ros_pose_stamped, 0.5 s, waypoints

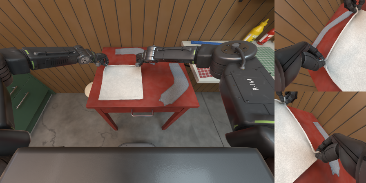R 646 -10 874, 14 6 -99, 89 42 15, 0, tips 12 34 103, 17 46 105, 3 46 105, -10 40 102, -23 43 92. L 645 218 875, 14 -7 -99, -90 41 -15, 0, tips 15 -36 103, 18 -48 105, 3 -50 106, -11 -43 102, -23 -44 92. Base. Head 0 57. Camera 124 1 1348, 54 0 -84, 0 -100 0
right_pose: {position: {x: 0.6457, y: -0.0103, z: 0.8739}, orientation: {x: 0.535, y: 0.841, z: 0.065, w: 0.042}}
right_gripper: {position: 0.0000}
right_thumb: {thumb_x: 0.0122, thumb_y: 0.0340, thumb_z: 0.1035}
right_index: {index_x: 0.0173, index_y: 0.0462, index_z: 0.1055}
right_middle: {middle_x: 0.0033, middle_y: 0.0461, middle_z: 0.1053}
right_ring: {ring_x: -0.0104, ring_y: 0.0404, ring_z: 0.1025}
right_little: {little_x: -0.0232, little_y: 0.0427, little_z: 0.0920}
left_pose: {position: {x: 0.6447, y: 0.2179, z: 0.8746}, orientation: {x: -0.538, y: 0.839, z: -0.067, w: 0.040}}
left_gripper: {position: 0.0004}
left_thumb: {thumb_x: 0.0145, thumb_y: -0.0359, thumb_z: 0.1028}
left_index: {index_x: 0.0177, index_y: -0.0483, index_z: 0.1049}
left_middle: {middle_x: 0.0030, middle_y: -0.0496, middle_z: 0.1057}
left_ring: {ring_x: -0.0106, ring_y: -0.0432, ring_z: 0.1021}
left_little: {little_x: -0.0235, little_y: -0.0445, little_z: 0.0919}
base: {forward: 0.0000, left: 0.0000, turn_left: 0.000}
head: {pan: 0.002, tilt: 0.999}

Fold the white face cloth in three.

right_pose: {position: {x: 0.6469, y: -0.0105, z: 0.8731}, orientation: {x: 0.535, y: 0.841, z: 0.065, w: 0.042}}
right_thumb: {thumb_x: 0.0143, thumb_y: 0.0460, thumb_z: 0.0993}
right_index: {index_x: 0.0170, index_y: 0.0369, index_z: 0.1023}
right_middle: {middle_x: 0.0031, middle_y: 0.0410, middle_z: 0.1033}
right_ring: {ring_x: -0.0104, ring_y: 0.0393, ring_z: 0.1024}
right_little: {little_x: -0.0231, little_y: 0.0417, little_z: 0.0920}
left_pose: {position: {x: 0.6462, y: 0.2179, z: 0.8738}, orientation: {x: -0.538, y: 0.839, z: -0.069, w: 0.043}}
left_gripper: {position: 0.0000}
left_thumb: {thumb_x: 0.0138, thumb_y: -0.0451, thumb_z: 0.0992}
left_index: {index_x: 0.0174, index_y: -0.0411, index_z: 0.1023}
left_middle: {middle_x: 0.0034, middle_y: -0.0452, middle_z: 0.1035}
left_ring: {ring_x: -0.0106, ring_y: -0.0441, ring_z: 0.1021}
left_little: {little_x: -0.0234, little_y: -0.0445, little_z: 0.0919}
base: {forward: 0.0001, left: -0.0001, turn_left: 0.000}
head: {pan: 0.003, tilt: 1.000}
